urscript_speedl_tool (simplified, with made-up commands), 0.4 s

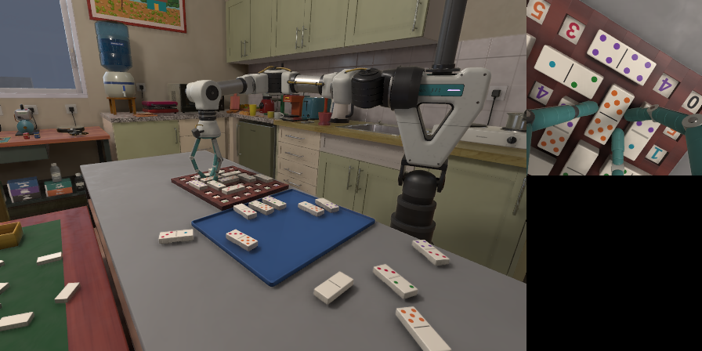R -186 300 919, 0 100 0, -68 0 73, 32, tips 0 -29 199, 13 13 198, -13 13 197. Base. Camera 330, 1 30 95, 100 -2 0

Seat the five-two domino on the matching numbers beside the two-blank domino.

speedl(in_tool([0.005, -0.050, -0.072, 0.00, 0.01, -0.39]), a=5)
rq_move(186)
set_thumb([0.000, -0.002, 0.000])
set_index([0.027, 0.006, 0.003])
set_middle([-0.030, 0.003, 0.003])
set_base([0.000, 0.000, 0.000])
